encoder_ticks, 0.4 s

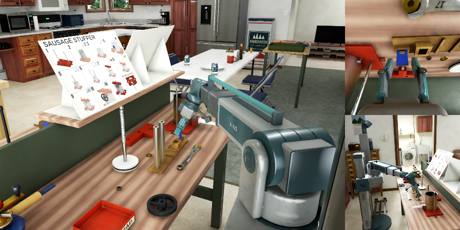R joints 53 87 91 87 20 -74 -59, 524 -503 65, 40 2 -91, -5 100 0, 45. Torso joints 637. Base. Camera 48 573 603, 40 -84 -37, -90 -43 0
2651,3038,91,87,2281,1203,1374,45,637,0,0,2048

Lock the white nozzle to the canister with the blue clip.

2651,3038,90,86,2280,1204,1374,18,637,0,0,2048
